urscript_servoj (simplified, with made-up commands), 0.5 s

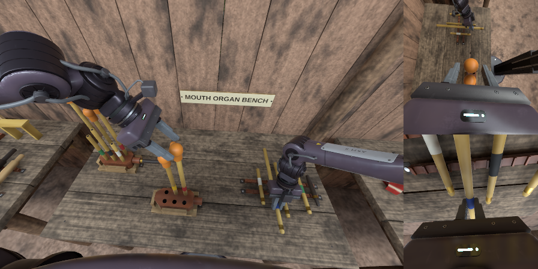R joints 79 49 -115 92 -71 6 132, 358 -284 49, -35 0 -93, 0 -100 0, 15. L joints -39 114 55 132 -48 37 78, 373 104 399, -2 -60 -80, -100 4 -1, 52. Torso joints 825. Base. Camera 134 5 732, 65 5 -76, 8 -100 0
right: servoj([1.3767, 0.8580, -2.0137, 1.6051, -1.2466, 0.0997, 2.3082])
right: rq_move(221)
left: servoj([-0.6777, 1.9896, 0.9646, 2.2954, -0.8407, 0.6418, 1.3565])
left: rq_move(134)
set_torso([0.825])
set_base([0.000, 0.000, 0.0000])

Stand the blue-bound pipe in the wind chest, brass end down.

right: servoj([1.4132, 1.0830, -2.0107, 1.9605, -1.0227, -0.1446, 2.2957])
right: rq_move(255)
left: servoj([-0.4927, 1.7098, 0.8861, 2.2053, -1.1520, 0.7574, 1.1172])
set_torso([0.824])
set_base([0.000, 0.000, -0.0002])
